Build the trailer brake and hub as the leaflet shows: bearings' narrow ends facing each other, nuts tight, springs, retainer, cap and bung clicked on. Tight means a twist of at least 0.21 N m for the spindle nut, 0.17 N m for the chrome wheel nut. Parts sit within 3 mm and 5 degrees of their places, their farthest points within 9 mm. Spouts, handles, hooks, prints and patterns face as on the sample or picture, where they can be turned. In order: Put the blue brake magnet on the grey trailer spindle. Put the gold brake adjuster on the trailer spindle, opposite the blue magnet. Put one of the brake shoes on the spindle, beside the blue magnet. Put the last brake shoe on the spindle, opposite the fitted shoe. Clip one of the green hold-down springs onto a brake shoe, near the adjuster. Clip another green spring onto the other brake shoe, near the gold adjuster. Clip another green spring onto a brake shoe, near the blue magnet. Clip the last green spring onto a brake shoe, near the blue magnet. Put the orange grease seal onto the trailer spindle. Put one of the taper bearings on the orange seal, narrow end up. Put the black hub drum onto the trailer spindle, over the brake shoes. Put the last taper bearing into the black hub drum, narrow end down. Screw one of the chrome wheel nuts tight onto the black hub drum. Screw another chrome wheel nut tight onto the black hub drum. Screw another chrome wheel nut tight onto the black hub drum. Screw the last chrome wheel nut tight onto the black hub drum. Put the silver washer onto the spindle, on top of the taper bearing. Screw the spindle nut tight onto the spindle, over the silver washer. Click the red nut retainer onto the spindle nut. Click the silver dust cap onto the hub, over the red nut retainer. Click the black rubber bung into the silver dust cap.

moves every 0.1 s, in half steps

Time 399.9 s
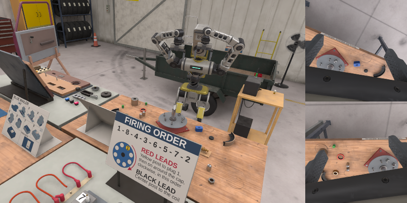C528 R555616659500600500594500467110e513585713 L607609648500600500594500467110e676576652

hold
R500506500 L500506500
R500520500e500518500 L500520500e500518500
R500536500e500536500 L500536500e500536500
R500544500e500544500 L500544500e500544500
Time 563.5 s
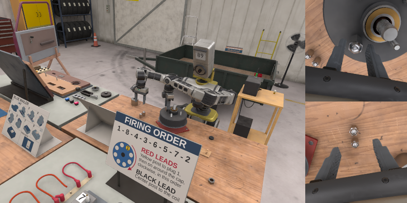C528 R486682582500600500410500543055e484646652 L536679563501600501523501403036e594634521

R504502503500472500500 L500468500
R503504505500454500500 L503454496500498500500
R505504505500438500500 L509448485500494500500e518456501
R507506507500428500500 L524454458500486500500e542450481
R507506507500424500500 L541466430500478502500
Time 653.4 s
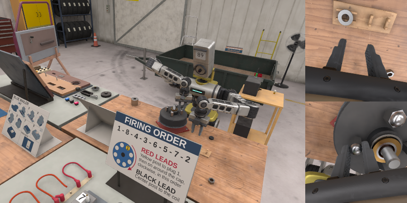C528 R562679554499600500401499514021e505608596 L577682493500600500583501444036e649638496

R501502504500614500500
R499502504500614500500e529460519
R499502504500612500500
R499502504500600500500
R499502504500578500500
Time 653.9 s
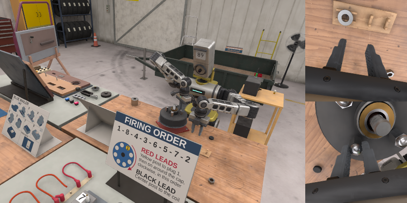C528 R562679554500600501462499592021e513599600 L577682493500600501583501444036e649638496

R499502504500550500500
R499502504500522500500
hold
hold
R503502507502502500514
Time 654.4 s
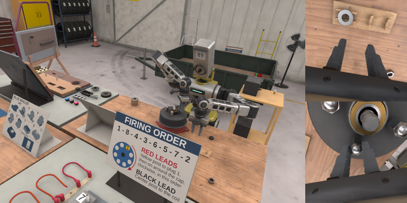C528 R561679554500600500483500598021e515597602 L577682493500600501583501444036e649638496

hold
hold
hold
hold
hold
R500482500
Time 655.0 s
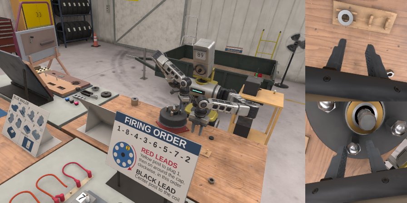C528 R562679555500600501484499599035e515597602 L577682494500600500583501444036e649638496

R498464500
R496450501
R488442500
R456446496500504500500
R424458495500506500500
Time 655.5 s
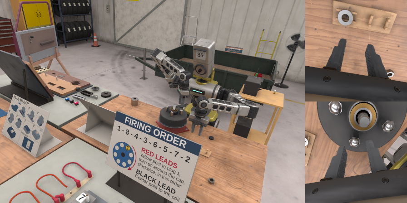C528 R557666554500600500485500599035e512596608 L577682494500600500583501444036e649638496

R401484495500508500500
R396506494500510500500e457526535
R396522494500508500500e460528529
R396530492500508502519
R396534492500508502500
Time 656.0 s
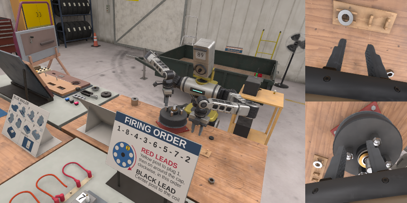C528 R529667552500600500493500600050e500603618 L577682494500600500583501444036e649638496

R397536494500508500500
R397536494500508500500e461552515
R400538492500508502500e462554509 L500502502500500500529
R402544493500508502500e464558506 L495510507
R406550493500508502500e471552503 L491522515
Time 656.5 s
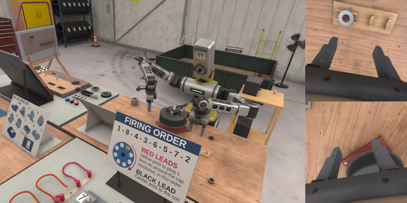C528 R501678551500600500500500600054e490617622 L577683494499600500583501444065e648639496

R412560492500508500500e474552499 L485540526
R420568494500508500500e476554498 L482554533
R434580496498506502500e483546495 L485566530
R450586495498504502500 L488568522500498500500
R472574497 L494554513
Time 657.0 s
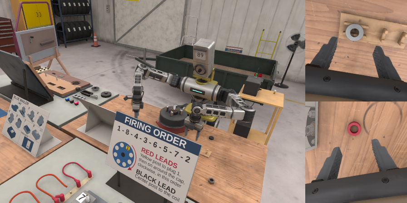C528 R481698549501600500507500600054e484631620 L573698501500600500583500444065e645645495

R488556500 L497538506500500500500
R496532499 L500522500
R500516498 L500512500
R502506500e498508502
R502502500e498508502
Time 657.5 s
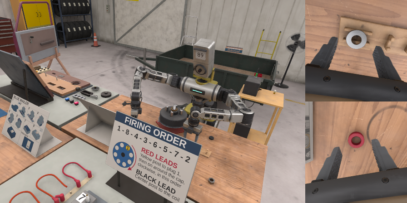C528 R479707549500600500507500600054e483635619 L572704502500600500583500444065e644648495

hold
hold
L500516498
L500532498
L500536498
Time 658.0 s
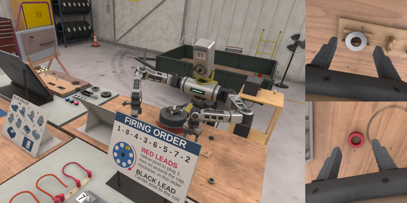C528 R479707549500600500507500600054e483635619 L573708502500600500583500444065e644649495

L500532500
L500518500
L500506500
hold
hold
L500500500500500500460
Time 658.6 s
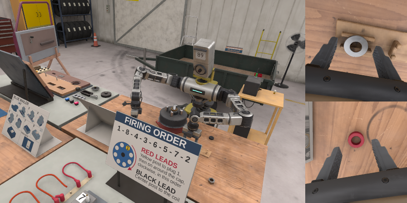C528 R479707549500600500507500600054e483635619 L573712502500600500583500444065e644651495

L500500500500500500460
L500500500500500500460
L500500500500500500490
L500498500500500500490
L500484500500500500490
L500466502
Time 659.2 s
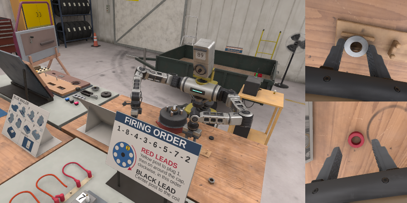C528 R479707549500600500507500600054e483635619 L573711502500600500583500444041e644651495

L499444506
L496424511
L489414527
L482412542e476452508
L476418557e465448512
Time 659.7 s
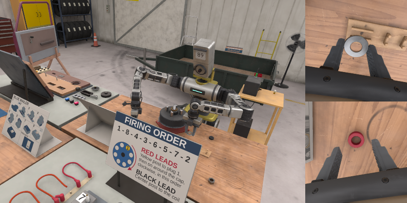C528 R479707549500600500507500600054e483635619 L570690507500600500583500444041e642641496

L472426568
L468434576
L466442579
L465450583
L464456585
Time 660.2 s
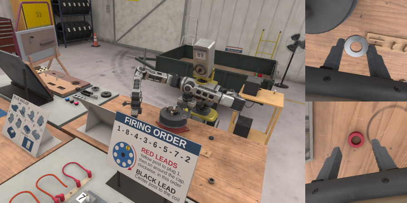C528 R479707549500600500507500600054e483635619 L562673528500600500583500444041e627630502

L462460587
L462462589
L462470589
L464478585
L472496564e459484535
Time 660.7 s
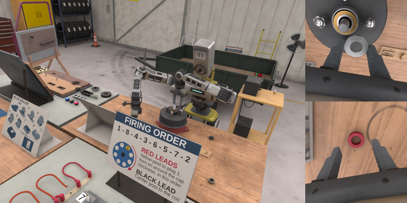C528 R479707549500600500507500600054e483635619 L551664553500600500583500444041e610622513

L482512542e476492522
L493516519
L497512506
hold
L500502500
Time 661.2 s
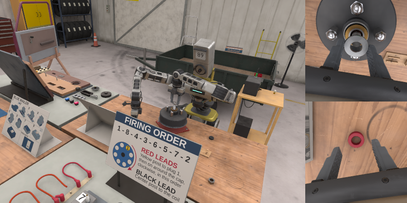C528 R479707549500600500507500600054e483635619 L549666558500600500583500444041e607621516

hold
hold
L500506498
L500514498
L500516500
L500516500
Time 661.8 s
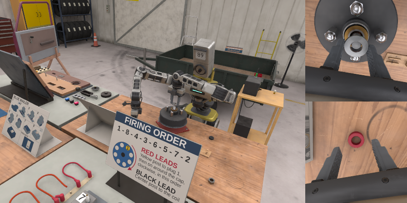C528 R479707549500600500507500600054e483635619 L549669558500600500583500444041e607622516

L500522500
L500530500
L500532500
L500528500
L500522500
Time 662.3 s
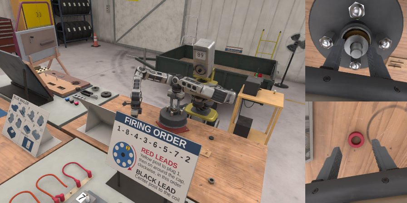C528 R479707549500600500507500600054e483635619 L549676558500600500583500444041e606626514

L500514500
L500506500
hold
hold
L500502500500500500510
hold
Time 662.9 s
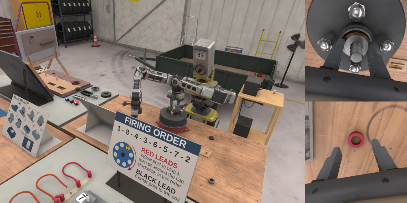C528 R479707549500600500507500600054e483635619 L549678558500600500583500444043e606627514

hold
hold
hold
hold
L500484500
L500464498
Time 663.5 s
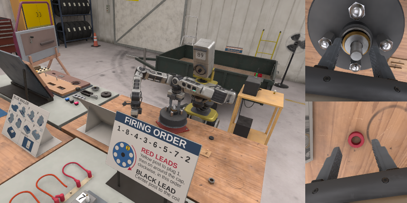C528 R479707549500600500507500600054e483635619 L549676558500600500583500444051e606626514

L504446491500494500500
L510438475502486500500
L522448445502472498500
L530468414505458497500
L534494400507450497500
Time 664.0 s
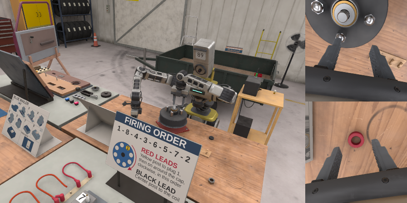C528 R479707549500600500507500600054e483635619 L554663544501600503595501467051e615622510

L536512399507448497500e570512462
L536522401504450499500
L534526402504450499500
L534530402506450499500
L534532402506450501500
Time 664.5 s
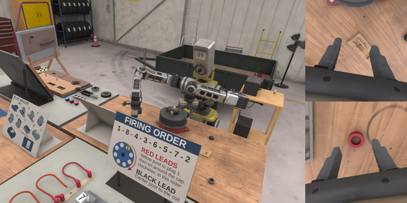C528 R479707549500600500507500600054e483635619 L564670516498600509599500516051e633627501

L534532402506450501500
L534530402504450501500
L534530402504450503500
L532530402504450503500e542518493
L532532402506452503500e535516496
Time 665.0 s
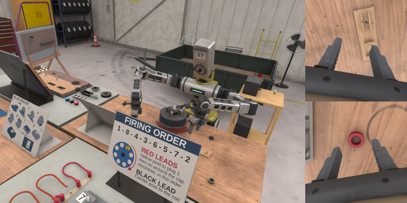C528 R479707549500600500507500600054e483635619 L573679489491599512580500560051e647634497

L532530402503452505500
L532530400503450505500
L532530400503450505500
L532532400501450504500
L532532400501450504500
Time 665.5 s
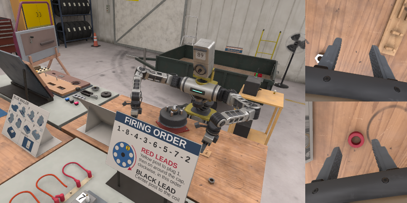C528 R479707549500600500507500600054e483635620 L582687461482598509543500590051e652640496

L532534402501452506500
L531540404501452506500
L529546406499454504500
L525550415499460504500
L517550440499472504500
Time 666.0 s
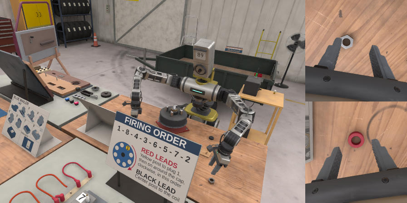C528 R479707549500600500507500600054e483635619 L590700436475597501502499600051e646647495

L508546467498484502500
L500530486498492502500
L499516496
hold
L500502500
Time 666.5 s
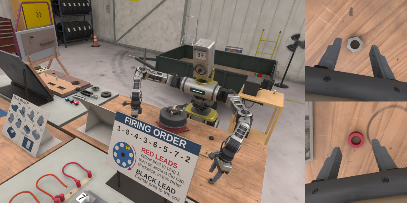C528 R479707549500600500507500600054e483635619 L591706433474596499497500600051e644651495

hold
hold
L500510502
L500522502
L500534500
L498538500
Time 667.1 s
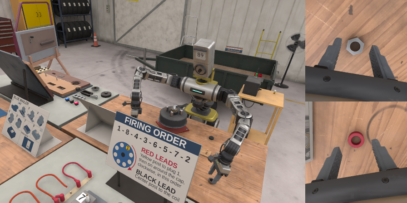C528 R479707549500600500507500600054e483635619 L591711434474597499497500600051e644653495

L498534500
L500524500
L500512500
hold
hold
L500500500500500500460
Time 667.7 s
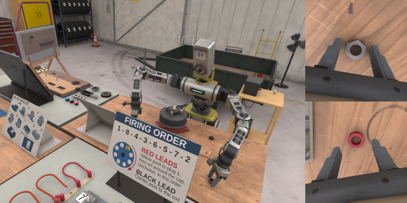C528 R479707549500600500507500600054e483635619 L591716434474596499497500600051e643656495

L500500500500500500460
L500500500500500500460
L500500500500500500490
L500496500500500500490
L500484500500500500490
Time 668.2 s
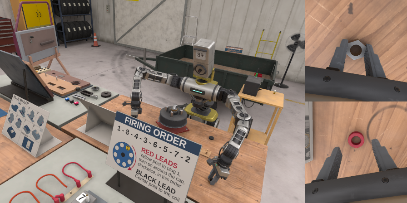C528 R479707549500600500507500600054e483635619 L591715434474597499497500600030e643656495

L499466504
L493448519
L487436538500502500500
L479436563e548454503
L473442581e548458504
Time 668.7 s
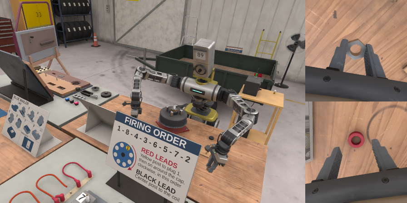C528 R479707549500600500507500600054e483635619 L587700444474597499498501600030e651648495

L470450590502502500500
L467456594
L467462596502504500500
L467464596
L467464596
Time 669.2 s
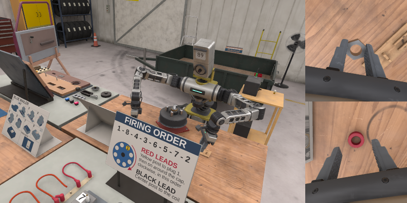C528 R479707549500600500507500600054e483635619 L578689470474597500500500600030e660641497

L466466598500502500500
L466466598500504500500
L465464595
L467466596502502500500e477470504
L467466596502504500500e472464507
